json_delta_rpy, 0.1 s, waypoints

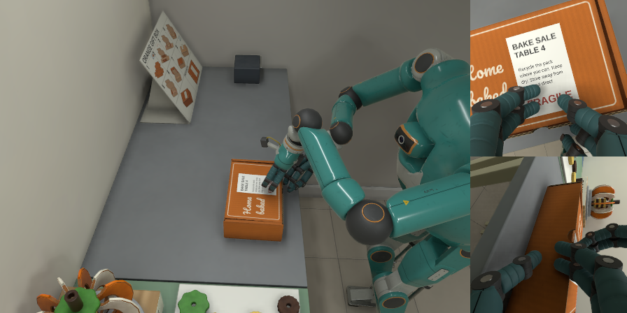R 473 41 52, 67 65 -36, 27 25 93, 15, tips 0 -17 146, 12 15 147, -12 14 146. L 535 65 92, 33 -3 -94, -32 -94 -9, 20, tips 0 19 145, 12 -18 147, -12 -18 147. Base. Camera 603 874 920, 3 -74 -67, -100 -5 0

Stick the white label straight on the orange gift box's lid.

{"right": {"position": {"x": 4.2, "y": -0.4, "z": -1.8}, "rotation": {"roll": -0.2, "pitch": 0.3, "yaw": -0.3}, "grip": 0.14, "thumb": {"thumb_x": 0.0, "thumb_y": -0.7, "thumb_z": -0.1}, "index": {"index_x": 0.0, "index_y": 0.1, "index_z": 0.0}, "middle": {"middle_x": 0.0, "middle_y": 6.4, "middle_z": 1.9}}, "left": {"position": {"x": -6.4, "y": 1.5, "z": -5.9}, "rotation": {"roll": 0.1, "pitch": 0.4, "yaw": 0.0}, "grip": 0.17, "thumb": {"thumb_x": 0.0, "thumb_y": 1.7, "thumb_z": 1.8}, "index": {"index_x": 0.0, "index_y": -0.4, "index_z": 0.2}, "middle": {"middle_x": 0.0, "middle_y": -0.8, "middle_z": 0.7}}, "base": {"forward": 0.1, "left": 0.1, "turn_left": 0.0}}
